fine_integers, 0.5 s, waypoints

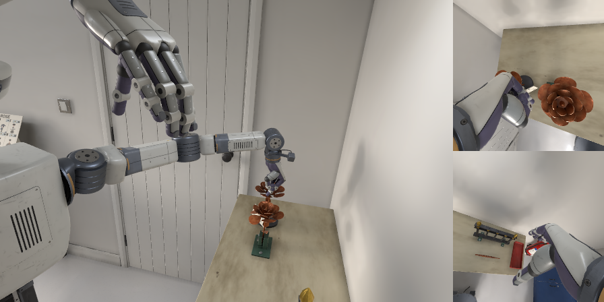R 483 77 1526, 0 0 -100, 100 0 0, 96, tips 15 -12 123, 21 106 124, 4 106 125, -13 107 122, -28 104 102. L 407 744 1053, -25 -44 -86, -42 -76 51, 0, tips 21 -44 80, 18 -45 124, 6 -44 74, -10 -40 66, -22 -39 60. Base. Camera 736 -167 1620, -46 80 -38, 86 51 4
48260,7658,152619,-22205,-22210,6,9600,1493,-1205,12306,2112,10566,12424,394,10633,12532,-1255,10669,12162,-2815,10436,10223,40694,74433,105339,25405,-6549,-1806,0,2107,-4351,8043,1761,-4540,12363,604,-4363,7441,-1010,-4035,6587,-2215,-3929,5969,0,0,0

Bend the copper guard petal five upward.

48289,7614,152619,-22212,-22210,6,9600,1492,-1200,12307,2112,10562,12425,393,10631,12533,-1256,10666,12164,-2815,10434,10224,37904,72557,105375,25893,-1756,-483,0,2096,-4449,8074,1669,-4747,12411,607,-4344,7473,-1009,-4036,6578,-2212,-3930,5961,-7,-5,1
